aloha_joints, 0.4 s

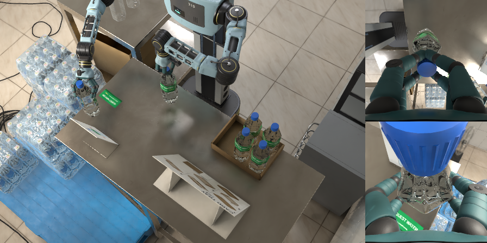R joints 53 54 -66 85 72 -30 86, 654 -241 167, 68 38 -62, 49 -87 0, 63, tips 19 -40 131, 19 39 131, -19 39 131, -19 -41 131. L joints 89 31 -82 118 -88 97 86, 367 56 275, 0 1 -100, 100 -1 0, 0, tips 20 4 130, 19 -6 131, -19 -9 130, -19 11 130. Torso joints 835. Base. Camera 1164 836 1840, -35 -31 -88, -59 80 -5
[1.545, 0.544, -1.436, 2.067, -1.535, 1.697, 1.509, 0.00, 0.020, 0.004, 0.130, 0.019, -0.006, 0.131, -0.019, -0.009, 0.130, -0.019, 0.011, 0.130, 0.927, 0.940, -1.154, 1.476, 1.264, -0.519, 1.507, 0.56, 0.019, -0.040, 0.131, 0.019, 0.039, 0.131, -0.019, 0.039, 0.131, -0.019, -0.041, 0.131, 0.835, 0.000, 0.000, 0.000]

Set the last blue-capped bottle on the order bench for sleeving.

[1.643, 0.616, -1.336, 2.074, -1.385, 1.792, 1.414, 0.00, 0.018, -0.024, 0.110, 0.019, 0.036, 0.094, -0.019, 0.030, 0.098, -0.019, -0.030, 0.097, 0.904, 1.052, -1.137, 1.689, 1.307, -0.539, 1.483, 0.43, 0.019, -0.006, 0.121, 0.019, -0.012, 0.109, -0.019, -0.013, 0.109, -0.019, 0.011, 0.111, 0.836, 0.000, 0.000, 0.000]
